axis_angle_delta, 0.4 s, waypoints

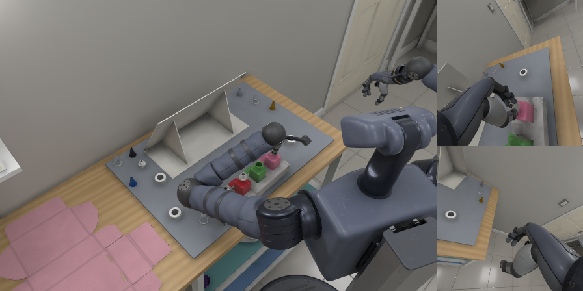R 489 -350 1112, 0 0 -100, 100 9 0, 41, tips 15 19 124, 24 75 126, 6 75 126, -10 40 66, -21 39 59. L 454 42 996, 4 -1 -100, -86 51 -5, 10, tips 15 -32 124, 23 -56 125, 5 -58 124, -11 -43 56, -22 -42 51. Base. Camera -324 512 1985, 64 -21 -74, -31 -95 1

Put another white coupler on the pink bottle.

right position: 0.0 0.0 0.0; gripper: 4.1; thumb: 0.0 -0.1 0.0; index: 0.0 0.0 0.0; middle: 0.0 0.0 0.0; ring: 0.0 0.0 -0.1; little: 0.0 0.0 0.0
left position: 0.0 0.7 1.8; rotation: 0.46 0.88 -0.06 0.1; gripper: 2.8; thumb: 0.0 0.7 0.0; index: 0.0 -1.3 0.0; middle: 0.0 -1.0 0.1; ring: 0.0 0.1 0.4; little: 0.0 0.1 0.3
base: 0.0 0.0 0.0
